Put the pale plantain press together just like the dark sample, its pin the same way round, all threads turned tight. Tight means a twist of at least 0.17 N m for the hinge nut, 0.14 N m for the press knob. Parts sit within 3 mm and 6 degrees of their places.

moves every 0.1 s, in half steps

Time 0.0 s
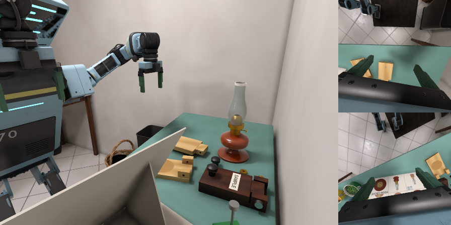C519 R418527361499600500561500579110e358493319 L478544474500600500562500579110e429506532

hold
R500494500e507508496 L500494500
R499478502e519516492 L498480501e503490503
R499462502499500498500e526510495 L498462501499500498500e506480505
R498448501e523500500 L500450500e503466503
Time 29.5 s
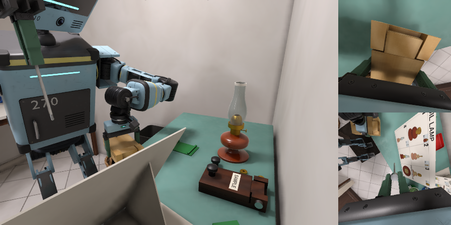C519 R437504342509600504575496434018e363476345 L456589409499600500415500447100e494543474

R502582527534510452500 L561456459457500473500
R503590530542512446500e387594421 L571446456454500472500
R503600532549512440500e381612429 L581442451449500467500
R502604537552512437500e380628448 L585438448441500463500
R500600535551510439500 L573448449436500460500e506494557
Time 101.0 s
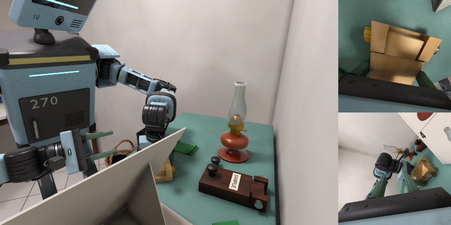C519 R458561376588499548524587458044e334563337 L485603402497599511401499484101e492547474

hold
hold
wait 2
L498500501500500500510
hold
hold
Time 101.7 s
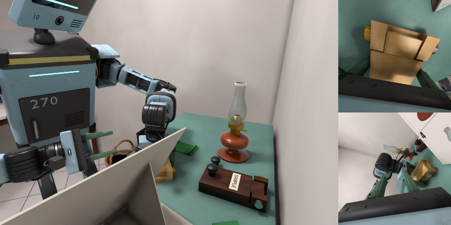C519 R458561376588499548524587458044e334563337 L485603402497599511401499484110e492547474

hold
hold
L500500500501502502500
hold
L499500498500500500500
hold
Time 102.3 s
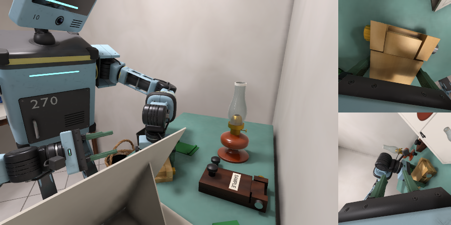C519 R458561376588499548524587458044e334563337 L485603402496599511401498484110e492547474

hold
L500478500
L501452502
L501428502e516450497
L504418501500494500460e518434499
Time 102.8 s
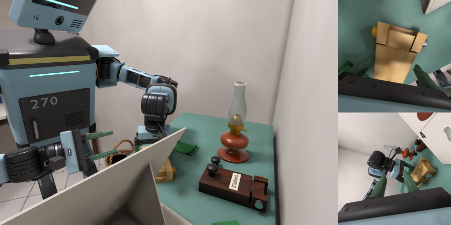C519 R458561376588499548524587458044e334563337 L485591402497599511401498484109e494542474

L532422503501462496460e516444504
L560436505500426492463e511462509
L566442506500408492500
L560440505500406492500e509460510
L556448504499406490500e509456508
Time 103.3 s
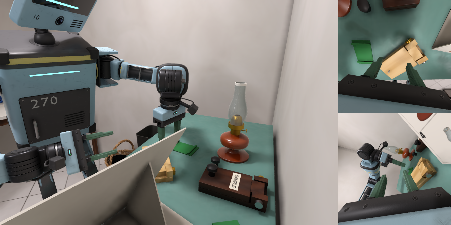C519 R458561376588499548524587458044e334563338 L500574404497600508437504423064e497530476

L557456504499406490500e506466507
L561470503498404492500e503482503
L568486503498404492500e500492500
L571498502498406494500e499496496
L573512501498406494500e498500492
